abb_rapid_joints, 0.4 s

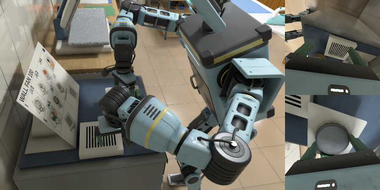R joints 126 17 -102 103 -81 80 54, 443 -23 958, 0 0 -100, 50 -87 0, 101. L joints 118 58 -85 101 104 -90 -41, 493 281 1006, -5 -23 -97, 100 6 -6, 110. Torso joints 423. Base. Camera 532 822 1630, -16 -76 -62, -98 17 4
T_ROB_R: MoveAbsJ [126.5,17.0,-101.6,102.7,-80.8,79.6,53.7], vmax, fine, tool0;
T_ROB_R: g_MoveTo 101.1;
T_ROB_L: MoveAbsJ [117.5,57.6,-84.6,101.1,104.1,-90.0,-41.5], vmax, fine, tool0;
T_ROB_L: g_MoveTo 110.0;
Set_torso [423.3];
Set_base [0.0,0.0,0.0];

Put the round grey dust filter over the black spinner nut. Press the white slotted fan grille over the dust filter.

T_ROB_R: MoveAbsJ [125.9,16.9,-101.9,102.5,-81.0,79.2,53.6], vmax, fine, tool0;
T_ROB_R: g_MoveTo 91.5;
T_ROB_L: MoveAbsJ [124.4,53.2,-94.1,99.8,100.2,-90.1,-42.5], vmax, fine, tool0;
Set_torso [426.0];
Set_base [0.0,-0.1,0.0];
